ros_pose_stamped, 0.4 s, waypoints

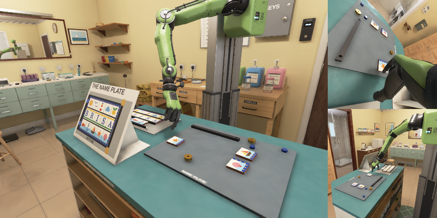R 206 -585 66, -15 -25 -96, 99 -5 -14, 43, tips 15 7 124, 15 86 126, 7 44 74, -10 41 66. Base. Camera 847 -893 367, -87 38 -32, 41 91 -3
pose: {position: {x: 0.2058, y: -0.5849, z: 0.0658}, orientation: {x: 0.711, y: 0.687, z: -0.145, w: 0.039}}
gripper: {position: 0.0425}
thumb: {thumb_x: 0.0153, thumb_y: 0.0074, thumb_z: 0.1245}
index: {index_x: 0.0147, index_y: 0.0861, index_z: 0.1255}
middle: {middle_x: 0.0065, middle_y: 0.0437, middle_z: 0.0740}
ring: {ring_x: -0.0100, ring_y: 0.0406, ring_z: 0.0660}
base: {forward: 0.0000, left: 0.0000, turn_left: 0.000}

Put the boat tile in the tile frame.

pose: {position: {x: 0.2070, y: -0.5836, z: 0.0662}, orientation: {x: 0.711, y: 0.687, z: -0.145, w: 0.039}}
gripper: {position: 0.0422}
thumb: {thumb_x: 0.0154, thumb_y: 0.0082, thumb_z: 0.1244}
index: {index_x: 0.0153, index_y: 0.0857, index_z: 0.1255}
middle: {middle_x: 0.0065, middle_y: 0.0437, middle_z: 0.0736}
ring: {ring_x: -0.0100, ring_y: 0.0401, ring_z: 0.0655}
base: {forward: 0.0000, left: 0.0000, turn_left: 0.215}
